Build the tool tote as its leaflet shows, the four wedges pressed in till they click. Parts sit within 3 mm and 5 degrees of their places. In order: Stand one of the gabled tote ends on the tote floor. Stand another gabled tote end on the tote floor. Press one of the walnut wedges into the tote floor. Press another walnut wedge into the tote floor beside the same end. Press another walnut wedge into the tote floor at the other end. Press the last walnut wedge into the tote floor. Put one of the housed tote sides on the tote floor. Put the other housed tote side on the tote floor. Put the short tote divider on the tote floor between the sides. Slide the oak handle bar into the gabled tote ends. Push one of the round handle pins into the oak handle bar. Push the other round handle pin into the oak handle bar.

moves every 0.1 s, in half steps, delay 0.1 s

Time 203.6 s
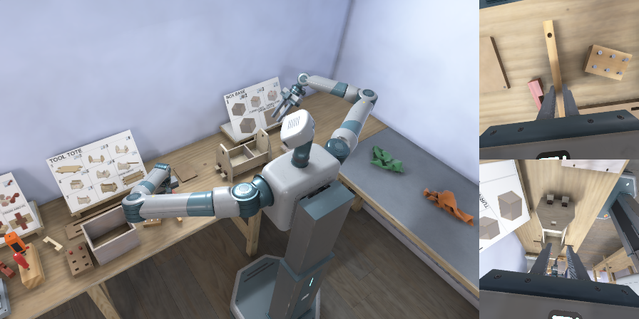C546 R553796616447577466554500416038e665747600 L411867519500600500417500445017e404769439

R353518423503500497500e380478550 L504340499500508498500
R354518424503502497500e371476546 L508350506500524498500
R354518424503502497500e362480542 L514370517500542500500
R352520425502502498500e354482535 L519406529500560500500
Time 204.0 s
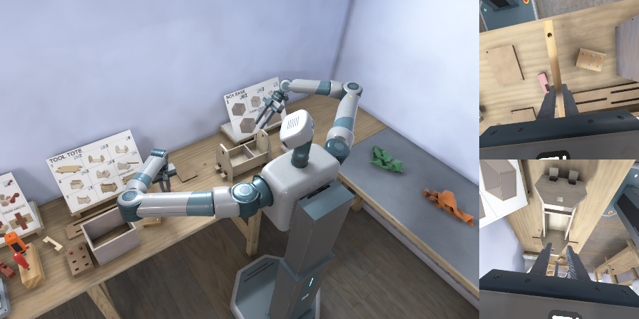C546 R528800604449579467554500416038e646743608 L411842519500600501414500449017e404760435

R354520426502500498500e344480527 L521438536498570500500
R366532432502500498500 L521466540498574500500
R384544440503500497500 L522478542500576500500
R421566458 L524488542500576502500
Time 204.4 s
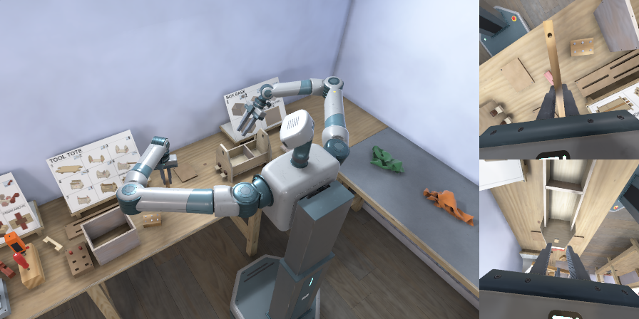C546 R504804592451581468554499416038e622739613 L414829524500600500401500483017e404755440

R458578477 L526492541500574502500
R488564491e472530504 L526496541500574502500e505498550
Re490516502 L526496541500574500500e505496550
L526498541502576500500e505494548
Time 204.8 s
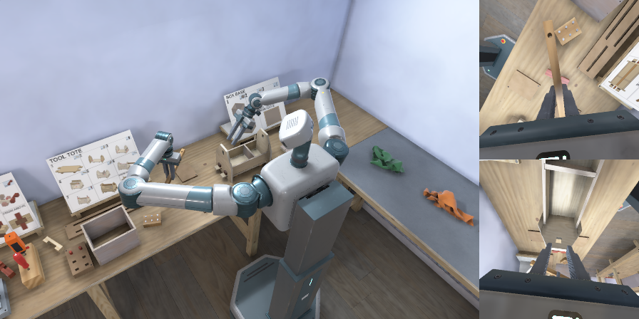C546 R493816587452582469554500416038e610743614 L418828532500600500405500531017e404754449

L524500542502576500500
L526500543502576502500
R502498500 L531498546500572502500
L544502549500560502500
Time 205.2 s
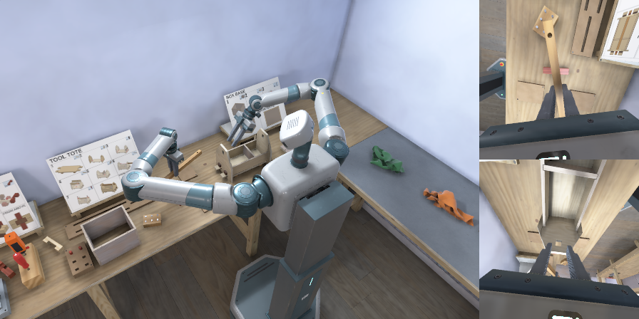C546 R493817587451582469553500415038e610744614 L421829538500600500423500564017e405754455

L559504550500544500500
L568508548
L569508544500512500500
L557506534
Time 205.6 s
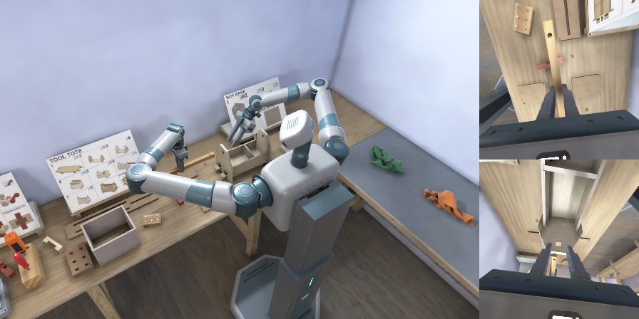C546 R493817587451582469553500415038e610744614 L431830548500600500446500584017e407755467

L543502525e511500541
L525498513e508496527
hold
hold
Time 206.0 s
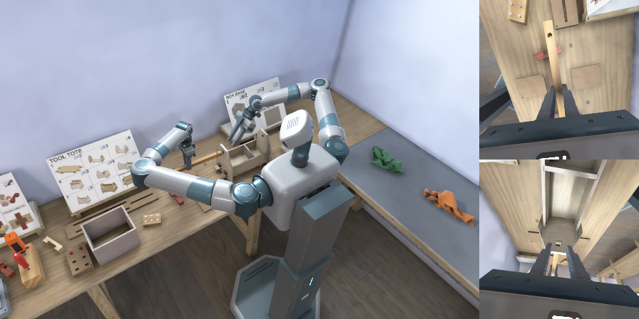C546 R494817587451582469553500415038e610743614 L437831552499600500447500585017e408755472

hold
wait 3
R500498498
hold
hold
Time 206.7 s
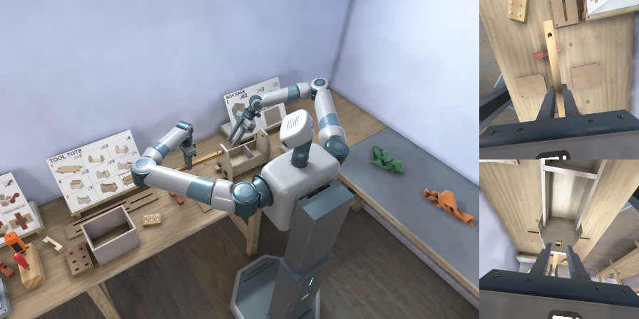C546 R493817587451582469553500415038e610743614 L438831552499600500447500585017e408755472

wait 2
L504498501
L509498502
L511498502
L513496501
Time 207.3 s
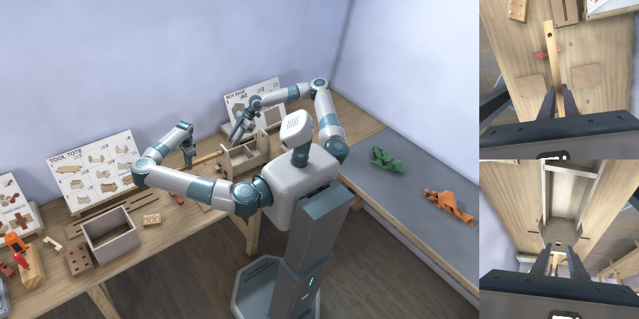C546 R493817587451582469553500415038e609743614 L438831552499600500447500584017e409755473

L511496502
L511496502
L511496504
L511498504
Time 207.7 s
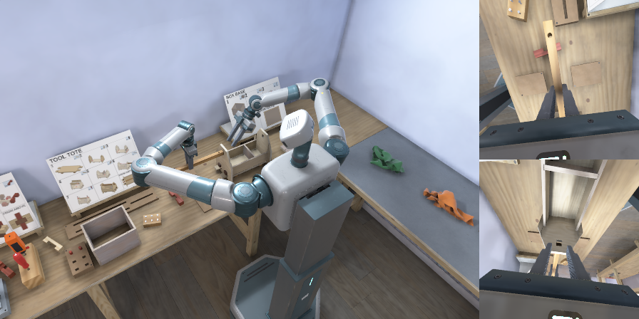C546 R493817587451582469553500415038e609743614 L439831553499600500447500585017e409755474

L513498505
L516498507
L518496508
L519496510
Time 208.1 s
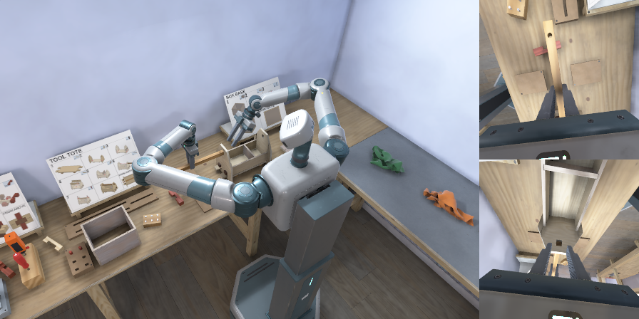C546 R493817587451582469553500415038e609743614 L441831554499600500446500584017e409755475

L514498507
hold
L504498499
hold
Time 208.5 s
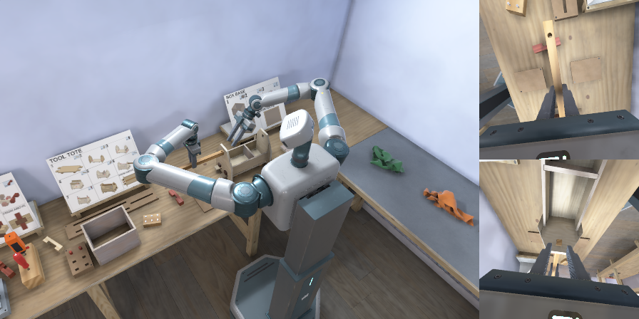C546 R493817587451582469553500415038e609743614 L443831555499600500447500585017e410755477

hold
R511500504508500488500 L513496505
R523504509514500478500 L528496514
R530504516520500469500 L547496526
R533506519521500467500 L561498535
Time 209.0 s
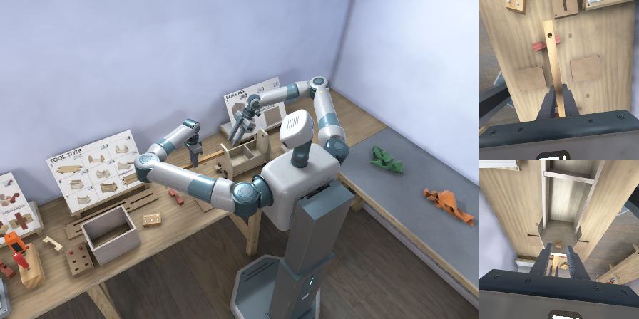C546 R496817588459587474553500415038e606739614 L447831557499600500446500584017e411755481

R533504519521500467500 L571498543
R535504519523500466500e463470492 L576498546502500498500e534500570
R535504519523500466500e443450482 L576496546
R535502519523500466500e440446479 L578496544
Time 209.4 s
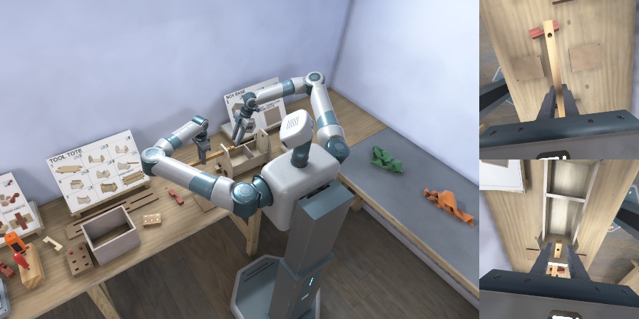C546 R500818591474595483553500415038e601733612 L457831564499600500446500584017e415755489

R535502519523500466500 L578496544
R535504517521502467500 L576496544
R528510516518500471500 L576494544
R523516511514500478500 L573494543
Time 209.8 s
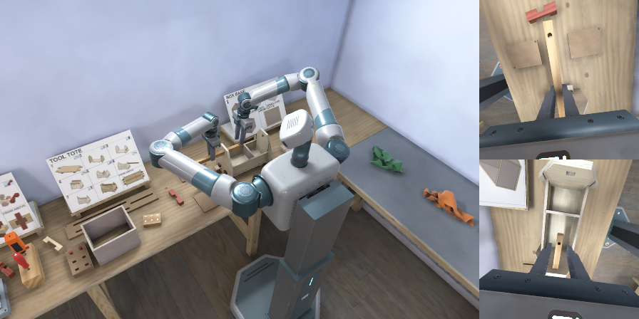C546 R506819595492600495553500415038e592725609 L469831571499600499446500584017e421755500

R516522507509500488500 L559494534
R509522502 L542494523
R506516499502500498500 L523492511
R501508496
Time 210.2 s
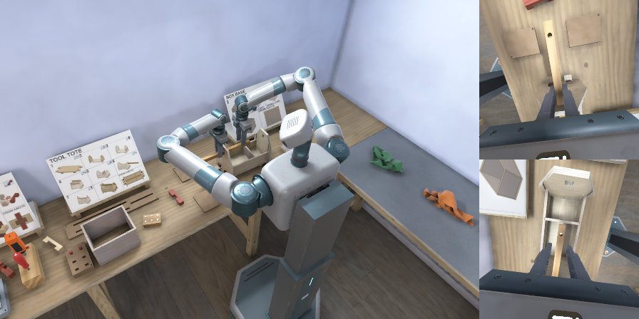C546 R508823596500600500553500415038e587724607 L478831577499600499446500584017e428756508

hold
hold
hold
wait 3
L503494497
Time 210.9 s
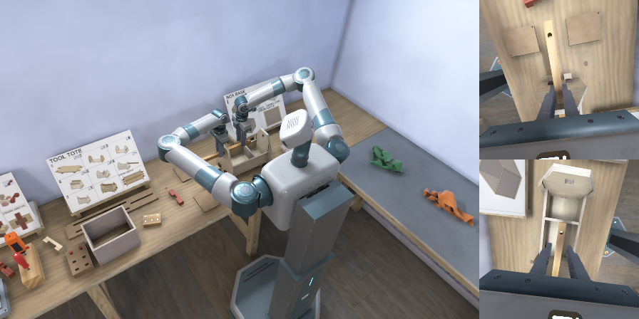C546 R508824596500600500553500415038e586725608 L478831577500600500446500584017e428756509

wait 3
R502504498
R502512498
R502520498
R502524498
R502524498e488514501
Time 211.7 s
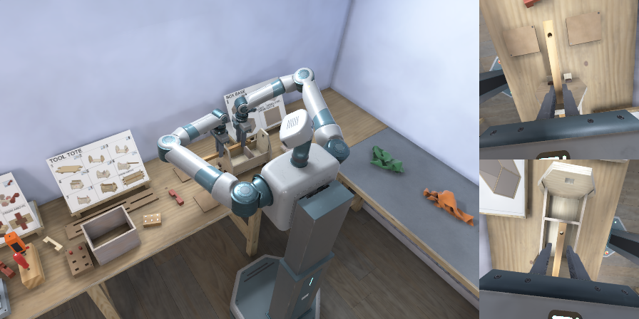C546 R508826596500600500553500415038e586726608 L479831577500600500446500584017e428756509

R502524498
R502520498
R502514500
hold
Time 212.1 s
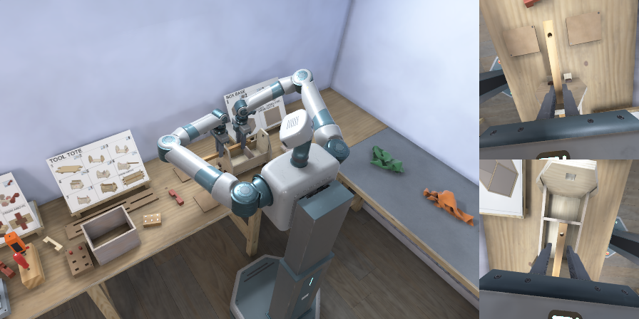C546 R508830596500600500553500415038e585728608 L478831577500600500446500584017e428756509

R503502497
R503500497
R503500497500500500462
R502498498
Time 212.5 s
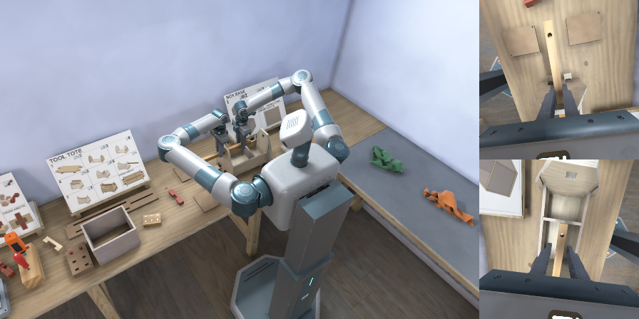C546 R508831596500600500553500415038e585728608 L479831577500600500446500584017e428756509

hold
hold
L502498498500500500517
hold
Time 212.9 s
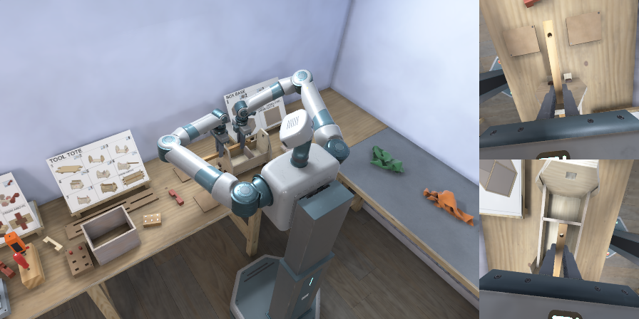C546 R508831596500600500553500415017e585729608 L479830577500600500446500584017e428756509

hold
hold
R509498504 L502488498
R525498513 L499466496
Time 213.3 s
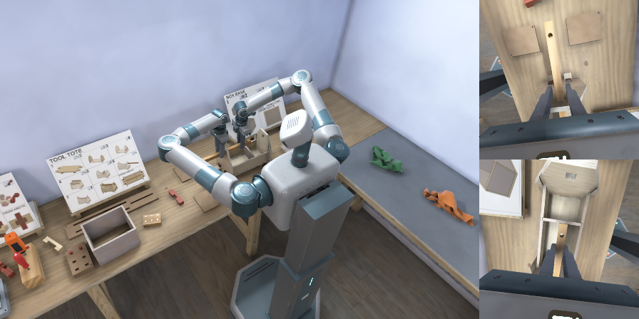C546 R508831596501600500553500415017e585729608 L479830577500600500446500584034e428756509

R542498523 L497442495e497466495
R551496527 L494432491e493456489
R554496529 L478430483503500497500e479460470
R552496529 L451436466506500490500
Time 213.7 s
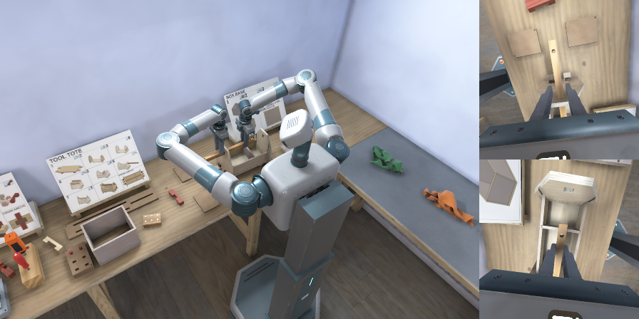C546 R514831600501600500553500415017e590729609 L478822577500600500446500584034e428751508

R550496530 L425442451509500486500
R547498528 L411450440510500481500
R540496522 L403454436512500481500
R533498517e531500503 L405456435512500481500
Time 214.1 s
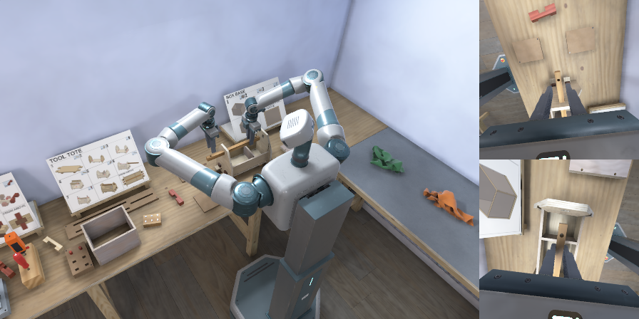C546 R523831606500600500553500415017e601729611 L464812568509599506446500584034e416748490

R523496511 L406456437512500481500
L406456437512500479500
L421464448511500483500
L449476466e482504438
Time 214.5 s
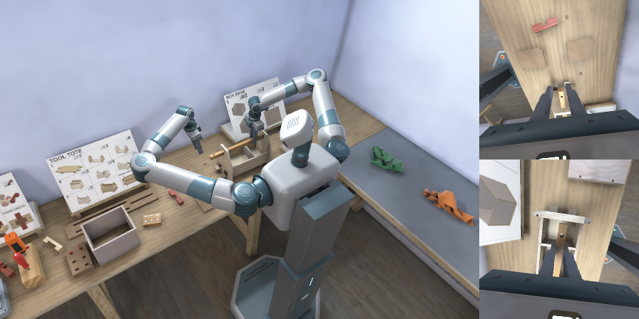C546 R526831607501600500553500415017e603729611 L450806559519597512446500584034e409750474

Le495496479
hold
L504498499
hold
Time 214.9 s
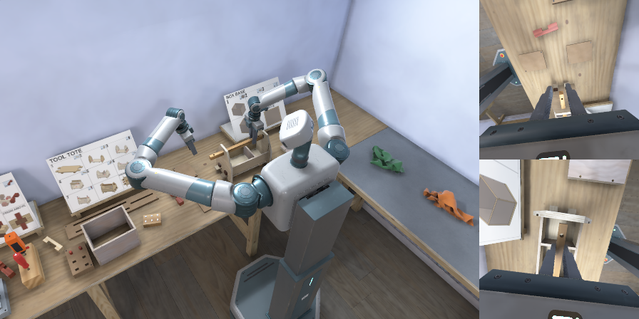C546 R526831607501600500553500415017e603729611 L446804557522597514446500584034e407750466

R502498498
R503498497
R504498501
R507498503
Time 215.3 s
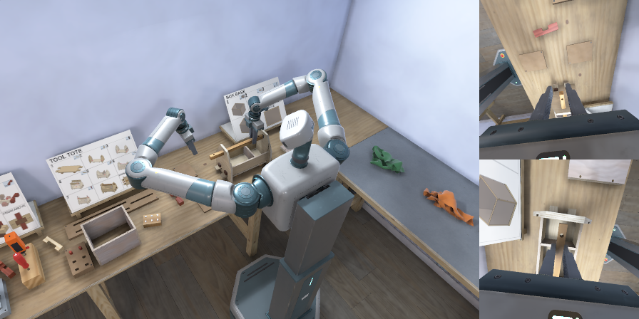C546 R526831607501600500553500415017e604729611 L446804556522597514446500584034e407750466

R509498504
R509498504
R511498504
R509498502
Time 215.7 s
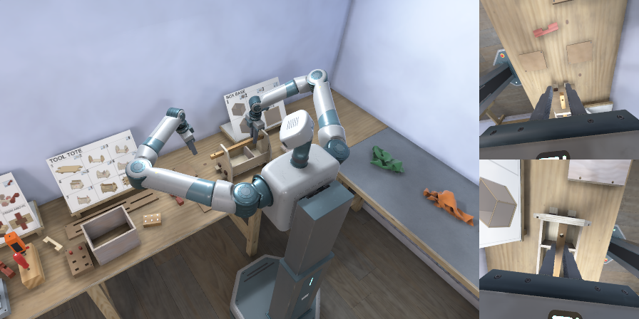C546 R527831608501600500553500415017e605729611 L446804556522597514446500584034e407750466

R511498502
R513498505
R516498507
R519498510
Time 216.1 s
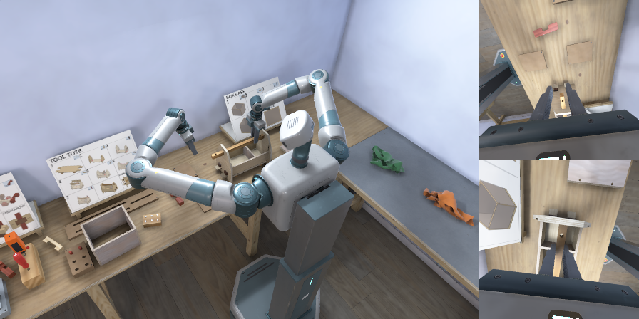C546 R528831609501600500553500415017e606729611 L446804556522597514446500584034e407750466

R519498510
hold
R509498502
hold
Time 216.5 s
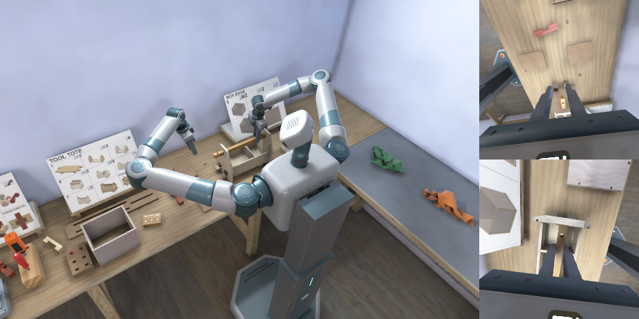C546 R531831611500600500553500415017e609730612 L446804556522597514446500584034e407750466

hold
hold
hold
hold
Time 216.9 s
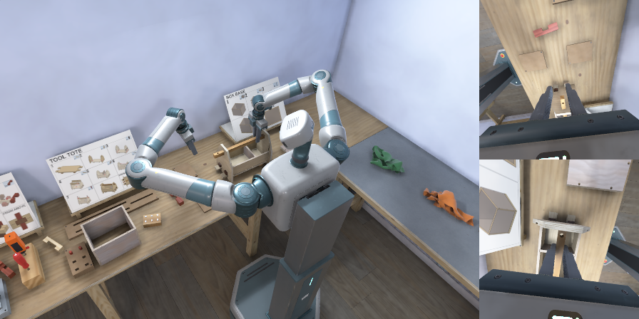C546 R531831611500600500553500415017e609730612 L446804556522597514446500584034e407750466

R511496504
R521496510
R530496516e523500501
R533496517e525498501
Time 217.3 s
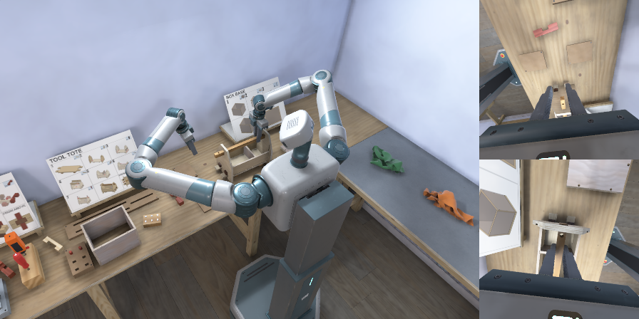C546 R533831612500600500553500415017e611730612 L446804556522597514446500584034e407750466

R528496514
R519496510
R514496507
R512496506
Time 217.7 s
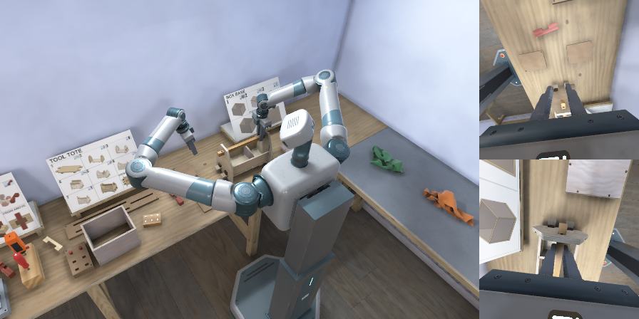C546 R537831614500600500553500415017e615730612 L446804557522597514446500584034e407749466

R509498504
hold
R502498498
R499498496
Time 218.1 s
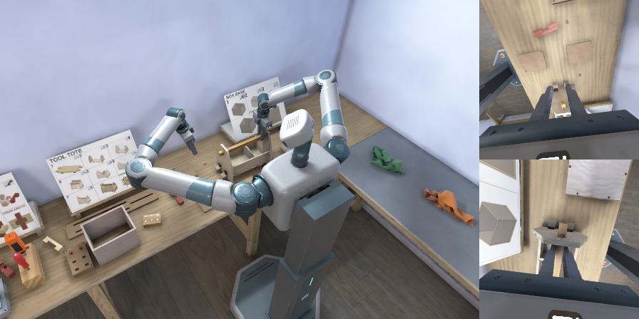C546 R538831615500600500553500415017e616730612 L446804556522597514446500584034e407749466

R497498495
R494498493
R497498495
R499496496
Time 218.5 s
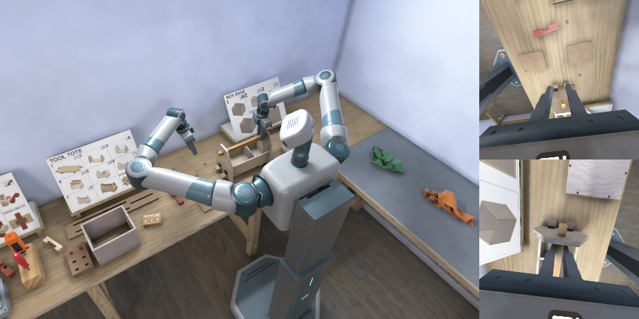C546 R537831614500600500553500415017e616730612 L446804557522597514446500584034e407749466

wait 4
R502494498
hold
hold
R506494501
R509496502
R509496502
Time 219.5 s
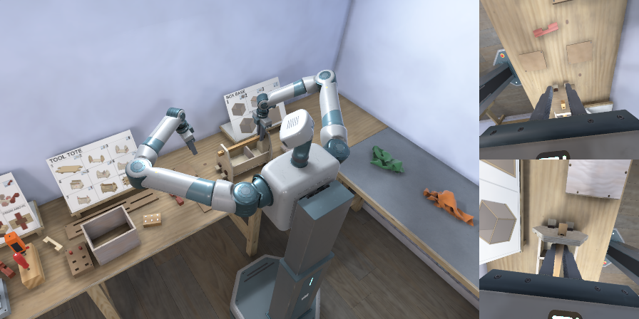C546 R537831614500600500553500415017e615730612 L446804557522597514446500584034e407749466

hold
R502498498
R497496497
R495496495
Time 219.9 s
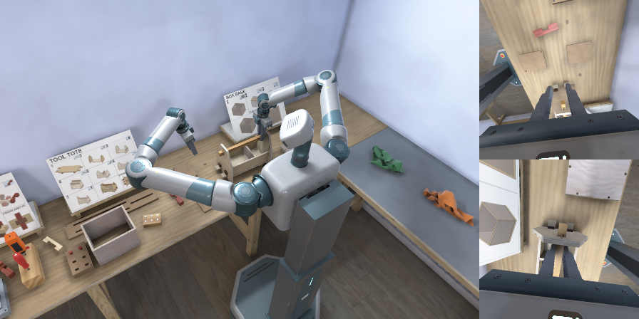C546 R538831615500600500553500415017e616730612 L446804556522597514446500584034e407749466

R495496495
hold
R501496496
hold
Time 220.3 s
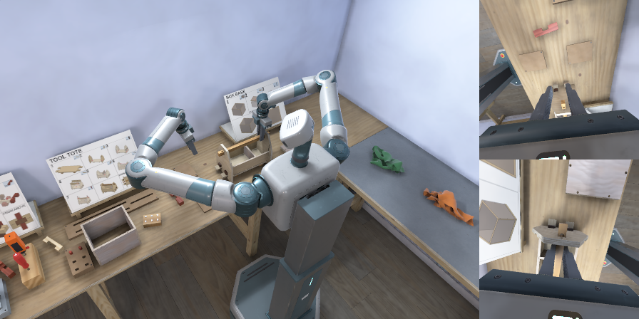C546 R537831614500600500553500415017e615730612 L446804557522597514446500584034e407749466

hold
hold
hold
R504494501
R509494502
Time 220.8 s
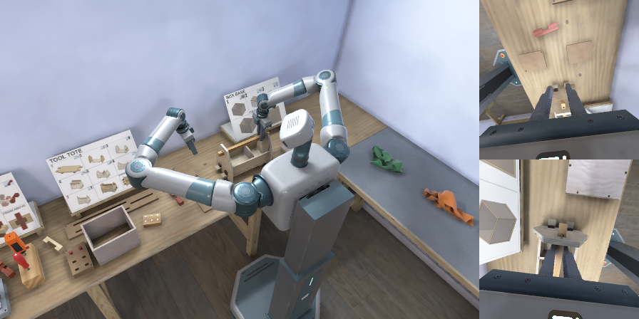C546 R537831614500600500553500415017e615730612 L446804557522597514446500584034e407749466

R509496502
hold
R502498498
R497498497
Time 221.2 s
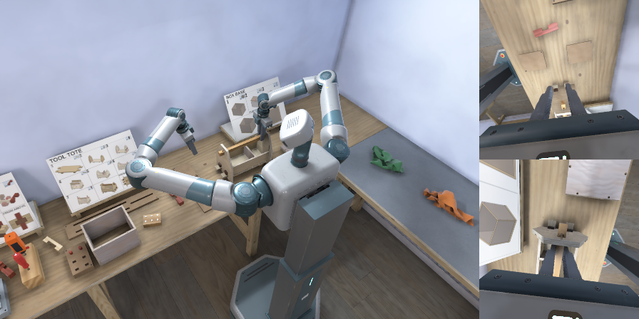C546 R538831615500600500553500415017e616730612 L446804557522597514446500584034e407749466

R495498495
R495496495
hold
hold
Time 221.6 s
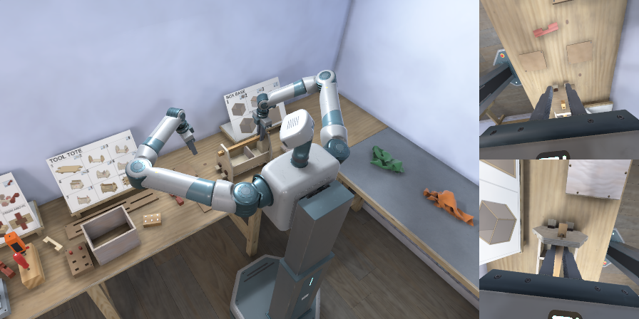C546 R537831614500600500553500415017e615730612 L446804556522597514446500584034e407749466

R502494498
hold
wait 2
R502496498500500500515
hold
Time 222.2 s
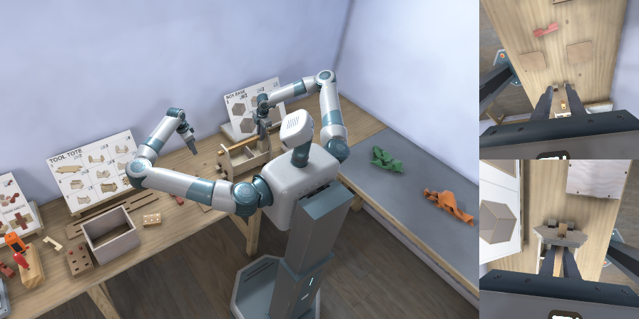C546 R537831614500600500553500415023e615730612 L446804557522597514446500584034e407749466

hold
hold
R502494498 L496500493500500500492
R502464498e499480494 L463510463498500502500
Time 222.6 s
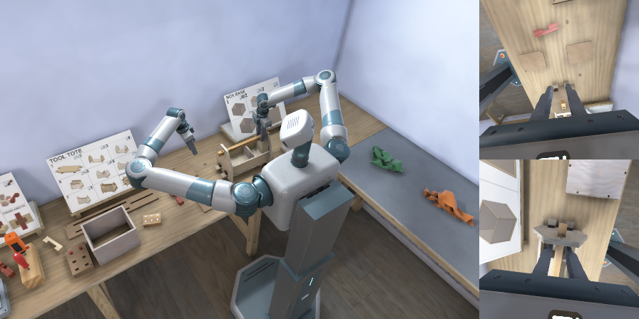C546 R537831614500600500553500415032e615730612 L446804556522597514446500584026e407749466

R499428496e504462489 L424520429497500505500
R497398495e507448484 L394528401495500507500
R498388490500500502500e515452484 L380530388495500507500
R507388496495500507500e538462485 L378532386495498507500
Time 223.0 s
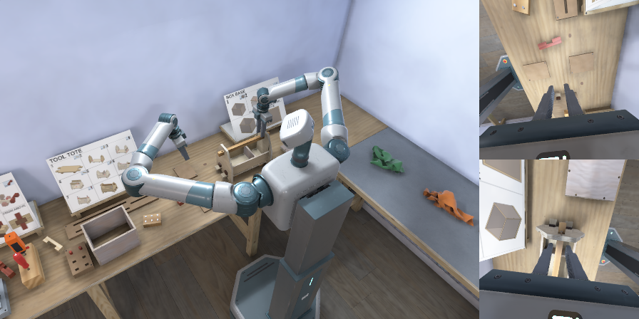C546 R536818614500600500553500415032e617723609 L431808543519597512446500584026e404751452

R526396504489500517540e573480486 L378534388494498508500
R553416517478500532540 L381534390494498508500
R579438523469500546529 L383532389494500508500
R597454529464500557500 L383532389494500510500
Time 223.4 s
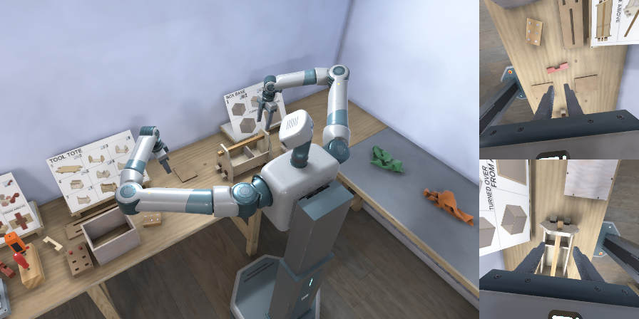C546 R540804615489599493553500415072e628720607 L413813528516598510446500584026e404753438

R601460530461500562500 L381530390494498510500
R602460532461500562500 L380532388494498510500
R595462530464500559500e628584448 L378534386494498510500
R568470521475500543500 L376534389494498510500
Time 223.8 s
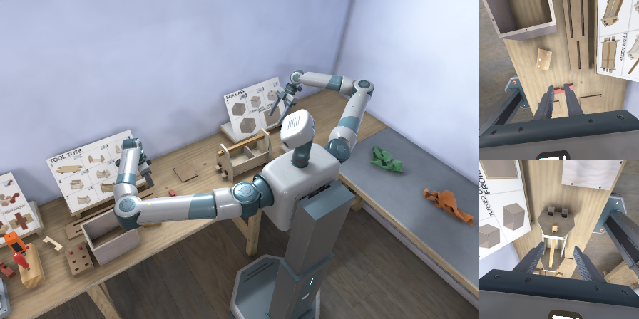C546 R557797620457586473553500415076e659736601 L393819509511599507445500584026e405756423

L376534389494498510500e509502451
R513492501 L376534389494498510500e511500457
L376534387496500509500
L376534387494500510500
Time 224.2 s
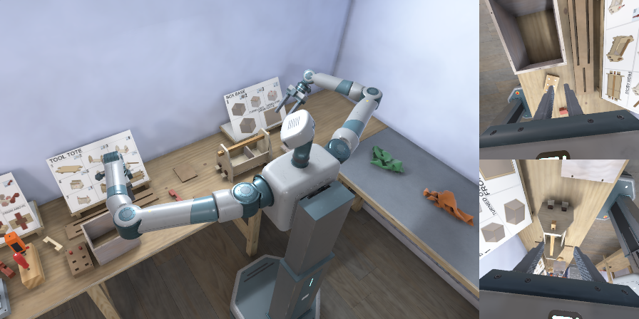C546 R563794622445576466553501415076e670743596 L373825492507600504444500583026e407757414

L378532388494500510500
L379530390494498510500
L386528395496498509500
L419520424
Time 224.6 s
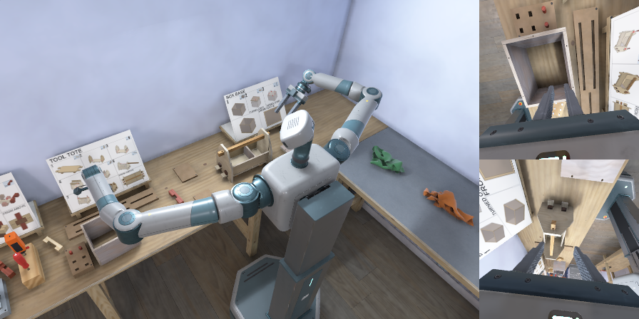C546 R563794622445577466553501415076e670743596 L350831471503600501444501583026e408758410

L455510457
L487502487499500504500
hold
hold
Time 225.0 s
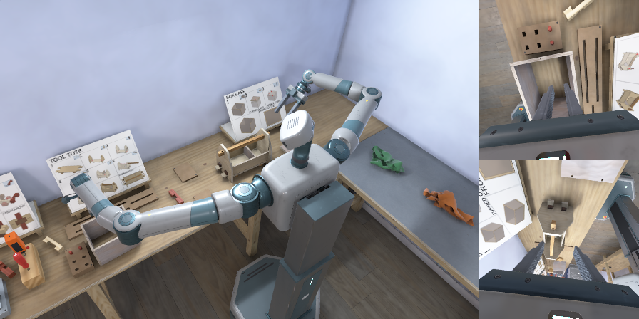C546 R563794622445577466553501415076e670743596 L344833466501600501444500583026e408759410

hold
hold
hold
R502502498 L500498502
hold
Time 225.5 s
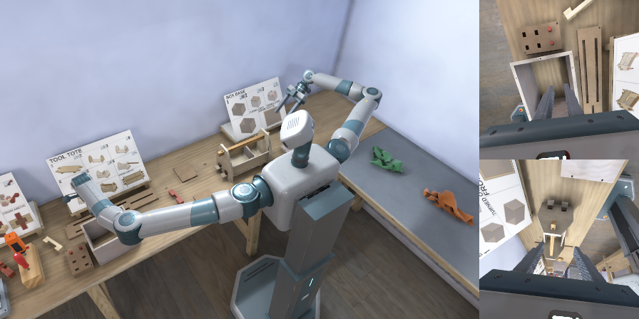C546 R563794622445577466553501415076e670743596 L344833466500600500444500583026e408759409

hold
hold
hold
B500501500
B500509500
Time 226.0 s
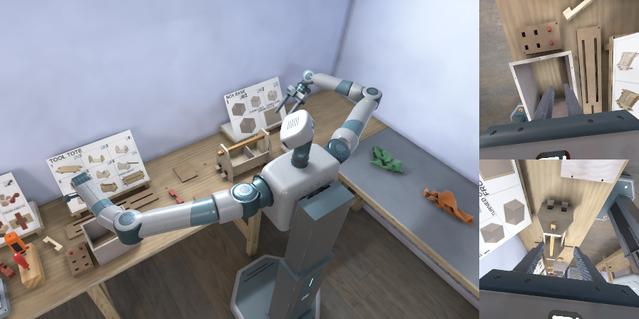C546 R563795622445577466553501415076e670743596 L344833466500600500444500583026e408759410

B499523500
B498539500
B497550500
B497556500
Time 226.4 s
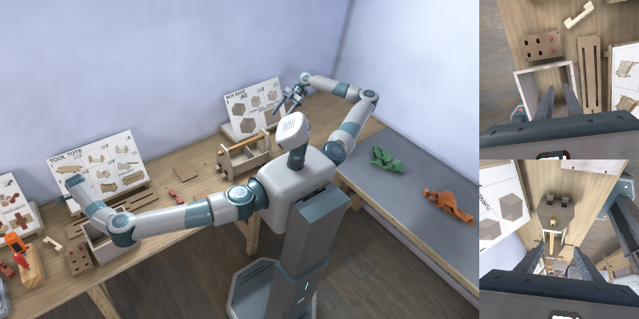C546 R556795617445576466553500415076e664743591 L337832461500600500444500583026e402759405

R495496495500500500500 B498554500
B498546500
B498533500
B499516500
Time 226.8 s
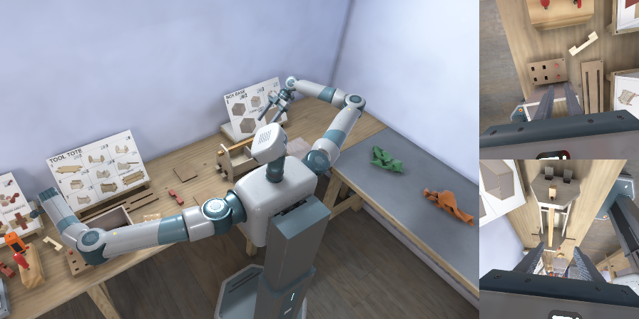C546 R535794602446577466553500416076e644743576 L317834446501600501444500583026e382759390

hold
hold
hold
R497496495
